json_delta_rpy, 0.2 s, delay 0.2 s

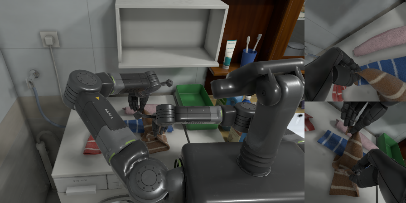R 454 169 80, 4 6 -100, 100 -5 4, 0, tips 15 37 125, 20 51 126, 4 50 126, -13 47 122, -28 49 109. L 565 235 131, -7 7 -100, -93 -36 4, 0, tips 13 -36 125, 22 -51 126, 4 -50 126, -12 -47 122, -28 -49 110. Base. Camera -301 249 786, 81 -7 -58, -6 -100 3

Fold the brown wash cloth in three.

{"right": {"position": {"x": -3.7, "y": -15.5, "z": 20.8}, "rotation": {"roll": 3.5, "pitch": 0.8, "yaw": 2.5}}, "left": {"position": {"x": -15.0, "y": 12.7, "z": 16.3}, "rotation": {"roll": -1.0, "pitch": -0.7, "yaw": -3.7}}}
